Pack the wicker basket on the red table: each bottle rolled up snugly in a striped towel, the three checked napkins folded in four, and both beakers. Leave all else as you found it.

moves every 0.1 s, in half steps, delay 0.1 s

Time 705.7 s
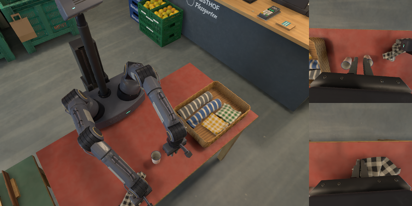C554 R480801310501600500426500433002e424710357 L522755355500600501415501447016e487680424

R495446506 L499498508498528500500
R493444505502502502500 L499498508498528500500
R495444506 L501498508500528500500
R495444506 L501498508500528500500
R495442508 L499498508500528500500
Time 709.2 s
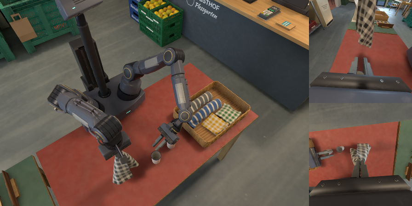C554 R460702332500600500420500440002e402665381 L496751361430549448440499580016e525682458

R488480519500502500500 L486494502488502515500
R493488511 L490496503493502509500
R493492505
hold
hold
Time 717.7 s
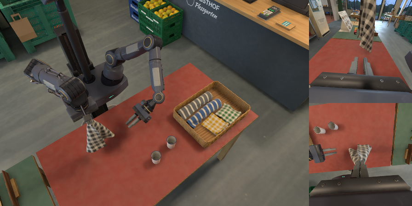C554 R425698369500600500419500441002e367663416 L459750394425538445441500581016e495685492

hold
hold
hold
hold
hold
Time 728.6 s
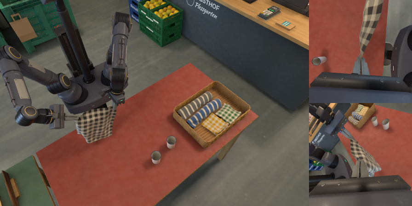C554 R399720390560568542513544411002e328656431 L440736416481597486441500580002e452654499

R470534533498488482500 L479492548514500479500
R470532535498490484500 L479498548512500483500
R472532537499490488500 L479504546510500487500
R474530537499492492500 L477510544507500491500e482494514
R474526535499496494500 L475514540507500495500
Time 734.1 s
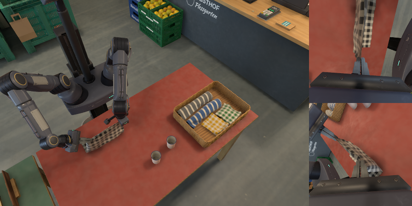C554 R405769379554575539482555419002e340672402 L446771411485597521443474578002e454673464

R519530478503510508500 L517528478504500502500
R519530478503510508500 L516530480502500502500
R519530478503512508500 L516530480502500502500
R519530478503512508500 L517530478502500502500
R519530478503510508500 L517528478502500502500
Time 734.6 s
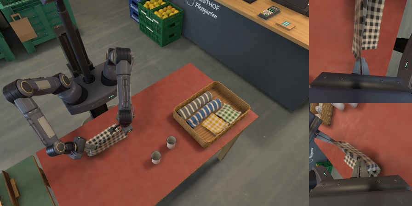C554 R410778372551578537470556423002e347678395 L450780405482595524444470577002e457683456

R519530478503510508500 L516528480504500502500e501542470
R519530478503510508500 L518530480
R517530478503510508500 L517530478502500502500
R517530478503512508500 L516528480
R519530478503512508500 L516528480
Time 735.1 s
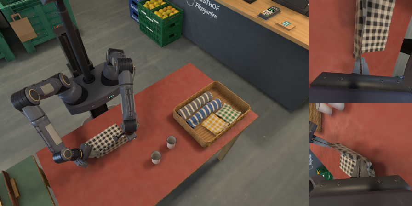C554 R414786366548580535459556428002e353684391 L455787399480594527444467576002e458692450

R519530478503510508500 L519528478500500500500
R519530478503510506500 L519528478
R519528478503512506500 L517528478
R519528476503512506500 L517528478
R519526476503510506500 L517526478
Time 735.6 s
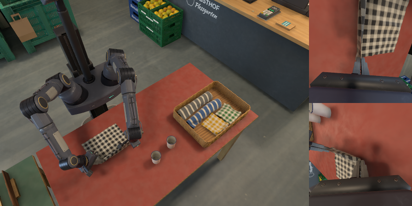C554 R420795359546582533448555435002e360692386 L459796392480594527445466576002e459705445

R517522478503510506500 L517524478
R514518481503510506500 L514518483
R512512487502506504500 L511512489
R509506495500504502500 L507506493
R504502498
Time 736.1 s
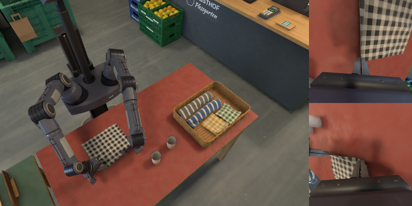C554 R424801353544584532440554442002e366699384 L464802386480594527445466576002e459718441

hold
L500500504
hold
hold
R500498502500500500514 L500498504500500500514
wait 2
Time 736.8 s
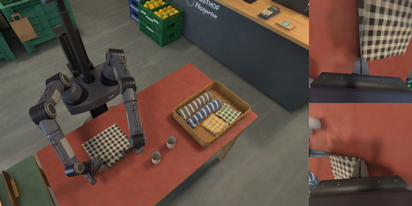C554 R424801352544584532439554442002e366700384 L464802385480594527445466576002e459718441

hold
hold
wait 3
R498498502500500502500 L502498500
R494498499 L504496498498500500500
R489498495498500504500 L506496497496500498500
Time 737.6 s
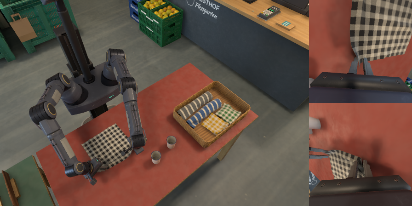C554 R424801352544584532439554442016e367700384 L464802385480594527445466576016e459718441

R483498490497500506500 L507492495494500495500
R481498488495500506500 L507490491492500495500
R477498487493498507500 L511488489491498493500
R476494485491496509500 L511484489489498493500
R476490485491494511500 L509480489489500493500
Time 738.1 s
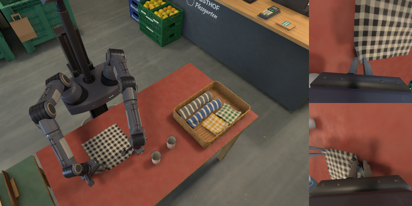C554 R419801349539588529436548439016e367698384 L466800382485597521442474578016e459714442

R477482489489490511500 L507474493489500491500
R483472494485486510500 L507470495487500490500
R486462498483482510500 L502462498487500492500
R490454503483478510500 L500460500489500493500
R493454507483474510500 L498462504491500493500
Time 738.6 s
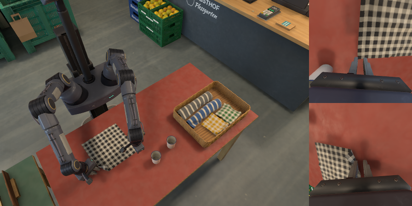C554 R414794346527594520441533426016e368690390 L468792380492599510441488580016e458701446

R495458511483472510500 L493466507491500493500
R496468518487470509500 L488472513492500495500
R496476522489468505500 L486480517496500498500
R495482524489466505500 L482484518496500498500
R495486526489466505500 L482488520
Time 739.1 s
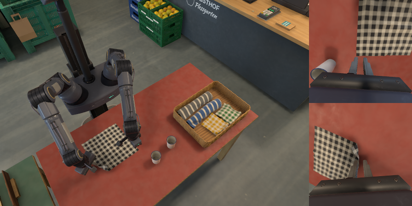C554 R412786350516598513463518409016e369681396 L465785382497600504441495580016e455690450

R497488528490468503500 L479488522498500498500
R497488528492468503500 L479490522
R495486528491466505500 L479490522498500498500
R495486526491468505500 L481490522
R497490528492468503500 L479490524498500500500
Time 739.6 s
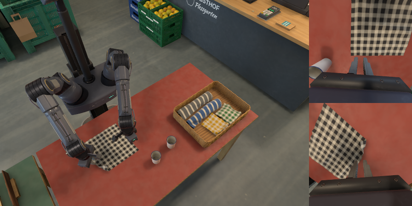C554 R411782356508599508494509401016e368675401 L459782387499600502441498580016e452683455

R495492528492466503500 L479494524498500500500
R493496529494466503500 L477498524
R493500529496466504500 L477502526
R492504531496466504500 L477504528
R492506533496466502500 L477506528e483486508
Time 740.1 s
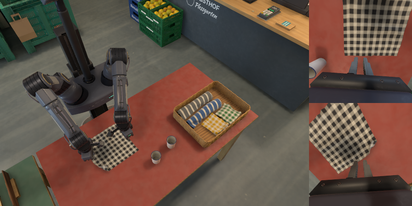C554 R409782363504600504522503403016e366672404 L454782393500600501441499580016e450679458

R490506533496466502500 L477506528
R490506531496468504500 L475506527
R493506529498472504500 L479506526
R493504525498476502500 L481506522
R494502517498482502500 L486502515
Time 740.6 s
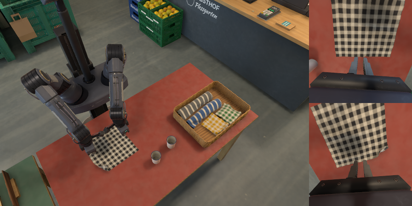C554 R407784371501600501551501414016e365669406 L447784400499600501441499580016e446675460

R497502512500488502500 L491500511
R499500506500494500500 L497500506498500500500
hold
hold
hold
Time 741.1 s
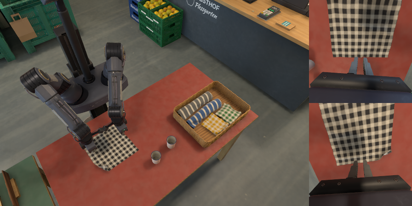C554 R406784373500600500559500419016e364669407 L445785402500600500441500580016e446674461

R504502500500502500500 L500502504500500500520
R510506497500506500500 L500508502
R519512494500510500500 L498514502
R527514491498512500500 L498518500
R536520486498516500500 L498526500
R540522484500518500500 L498530500500498500500
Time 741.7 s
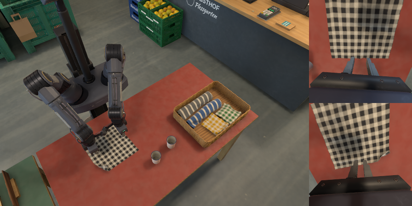C554 R411788371500600500552500415016e370673404 L445788402500600500441500580036e445676458

R540524484500518500500 L496530500
R538524484498518500500 L496528502
R534524486498514500500 L498526502
R528524487500512500500 L498524502
R517522488500508500500 L498522502
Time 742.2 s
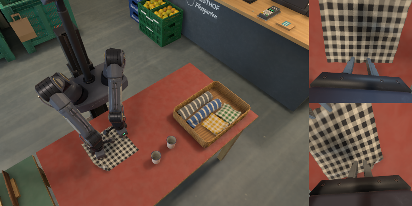C554 R422795367500600500539500408016e380680401 L444797401500600500440500580036e445681454

R511522489 L500520502
R507522493 L500518502
R507522493 L500516502
R505520492 L500512502
R503514494 L500510502
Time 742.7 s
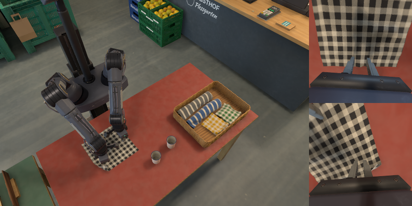C554 R424801363500600500536500407016e383686398 L444802401500600500440500580036e445684452

R502510498 L500508502
R502506498 L500504502
hold
hold
hold
